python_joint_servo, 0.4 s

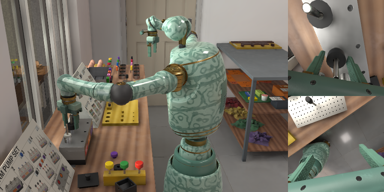R joints 133 80 -96 110 161 -144 89, 404 -429 253, 0 0 -100, 0 -100 0, 110. L joints 109 68 -99 84 -121 108 -119, 520 470 112, 0 0 -100, -98 18 0, 54. Torso joints 252. Base. Camera -251 1640 807, 30 -88 -37, -95 -33 0
right.servo_j([2.315, 1.402, -1.681, 1.919, 2.808, -2.520, 1.553])
right.gripper.move(0.110)
left.servo_j([1.898, 1.184, -1.719, 1.460, -2.116, 1.877, -2.075])
left.gripper.move(0.054)
torso.move(0.252)
base.move(0.000, 0.000, 0.000)

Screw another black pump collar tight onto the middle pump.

left.servo_j([1.823, 1.188, -1.618, 1.467, -2.173, 1.914, -1.192])
